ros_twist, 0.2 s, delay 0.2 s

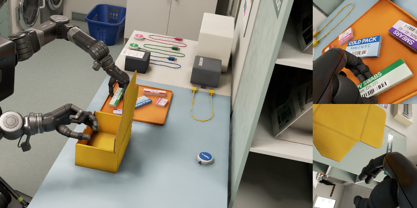R 605 -130 1114, 99 9 -12, -6 98 21, 30, tips 15 24 124, 23 69 125, 7 70 125, -10 40 66, -21 39 59. L 394 458 879, 2 1 -100, -96 -27 -2, 31, tips 15 -17 125, 24 -62 126, 7 -63 126, -10 -40 66, -22 -39 59. Base. Camera 1134 -1016 1853, -30 80 -52, 90 42 12

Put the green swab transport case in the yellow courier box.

right_twist: {linear: {x: 0.026, y: 0.014, z: -0.006}, angular: {x: 0.68, y: 0.83, z: -0.18}}
right_gripper: {position: 0.030}
right_thumb: {thumb_x: 0.000, thumb_y: 0.000, thumb_z: 0.000}
right_index: {index_x: 0.000, index_y: 0.000, index_z: 0.000}
right_middle: {middle_x: 0.000, middle_y: 0.000, middle_z: 0.000}
right_ring: {ring_x: 0.000, ring_y: 0.000, ring_z: 0.000}
right_little: {little_x: 0.000, little_y: 0.000, little_z: 0.000}
left_twist: {linear: {x: 0.006, y: -0.008, z: 0.086}, angular: {x: 0.00, y: 0.00, z: 0.00}}
left_gripper: {position: 0.014}
left_thumb: {thumb_x: 0.000, thumb_y: 0.000, thumb_z: 0.000}
left_index: {index_x: 0.000, index_y: 0.000, index_z: 0.000}
left_middle: {middle_x: 0.000, middle_y: 0.000, middle_z: 0.000}
left_ring: {ring_x: 0.000, ring_y: 0.000, ring_z: -0.012}
left_little: {little_x: 0.003, little_y: 0.000, little_z: -0.006}
cmd_vel: {linear: {x: 0.000, y: 0.000}, angular: {z: 0.00}}
